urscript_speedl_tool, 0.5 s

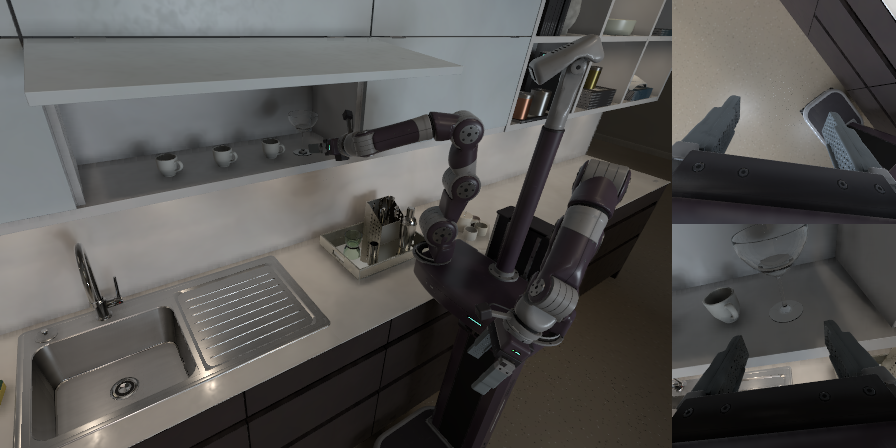R -16 423 1206, -53 34 78, 83 1 56, 87. L 338 662 539, -41 91 -1, 24 11 96, 94. Camera 1042, 3 51 86, 100 -5 0

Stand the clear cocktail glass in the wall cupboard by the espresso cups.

speedl(in_tool([-0.013, 0.001, -0.069, -0.01, 0.00, 0.01]), a=5) # right
rq_move(1) # right
speedl(in_tool([0.000, 0.000, 0.000, 0.00, 0.00, 0.00]), a=5) # left
rq_move(0) # left
